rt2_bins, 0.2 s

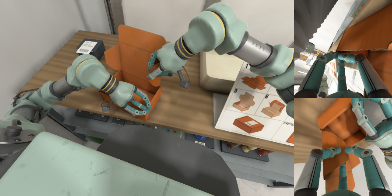R 429 116 1019, 8 56 -82, -31 80 52, 12, tips 0 -15 144, 12 7 144, -12 6 144. L 329 115 920, 9 -69 -72, 42 68 -60, 7, tips 0 -6 139, 4 -14 146, -9 -11 149. Base. Head 19 55. Camera 90 24 1364, 54 18 -82, 32 -95 0

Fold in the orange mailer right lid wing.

0 128 128 128 128 128 128 200 128 126 129 130 129 129 125 130 129 128 128 128 128 128 128 255 128 128 128 128 128 128 128 128 128 128 128 128 128 128
